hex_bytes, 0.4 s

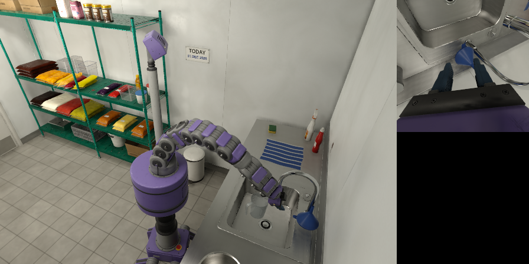R 430 1001 795, 53 82 19, 32 -40 86, 47. Base. Camera 1425, 0 57 82, 100 0 0

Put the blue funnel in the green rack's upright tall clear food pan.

6C29039F19647AF4B780B800800800
